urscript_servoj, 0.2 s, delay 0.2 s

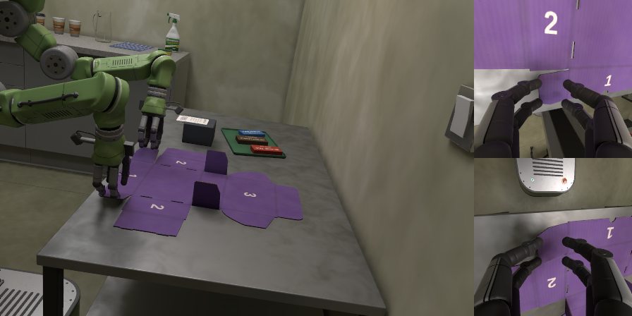R joints 6 -27 54 83 142 142 36, 412 -161 45, 0 29 -96, 2 96 29, 29, tips 19 -23 146, 18 23 146, -18 23 146, -18 -28 147. L joints 8 -35 72 65 148 133 -144, 418 175 46, -1 -29 -96, -2 -96 29, 33, tips 18 23 147, 18 -25 147, -18 -25 147, -18 22 147. Torso joints 717. Base. Camera 693 -1093 496, 1 94 -34, 99 5 15
servoj([0.1081, -0.4737, 0.9389, 1.4410, 2.4860, 2.4738, 0.6216]) # right
rq_move(196) # right
set_thumb([0.019, -0.023, 0.146]) # right
set_index([0.018, 0.023, 0.146]) # right
set_middle([-0.018, 0.023, 0.146]) # right
set_ring([-0.018, -0.028, 0.147]) # right
servoj([0.1451, -0.6052, 1.2650, 1.1348, 2.5879, 2.3138, -2.5120]) # left
rq_move(189) # left
set_thumb([0.018, 0.023, 0.147]) # left
set_index([0.018, -0.025, 0.147]) # left
set_middle([-0.018, -0.025, 0.147]) # left
set_ring([-0.018, 0.022, 0.147]) # left
set_torso([0.717])
set_base([0.000, 0.000, 0.0000])

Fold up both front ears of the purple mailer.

servoj([0.0145, -0.4896, 1.0260, 1.4510, 2.4064, 2.5897, 0.6463]) # right
rq_move(195) # right
set_thumb([0.018, -0.023, 0.147]) # right
set_index([0.018, 0.023, 0.147]) # right
set_middle([-0.018, 0.023, 0.147]) # right
set_ring([-0.018, -0.018, 0.145]) # right
servoj([0.0555, -0.6316, 1.3431, 1.1623, 2.5314, 2.4116, -2.4685]) # left
rq_move(220) # left
set_index([0.018, -0.020, 0.145]) # left
set_middle([-0.018, -0.021, 0.146]) # left
set_ring([-0.018, 0.023, 0.147]) # left
set_base([0.000, 0.000, -0.0001])
